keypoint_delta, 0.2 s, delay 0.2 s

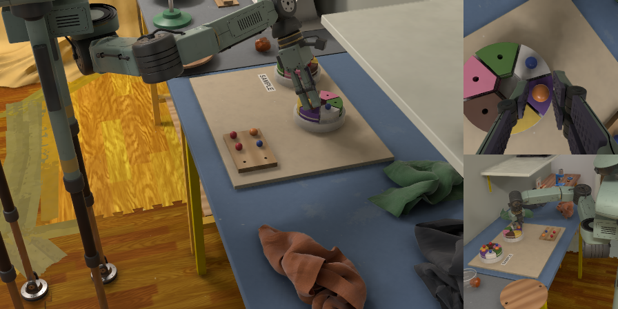R 182 819 1363, 35 87 -35, -41 -20 -89, 29. Base. Camera 911, -2 59 81, 100 3 0

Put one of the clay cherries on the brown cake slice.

R491474498496498493498500502 B500500500
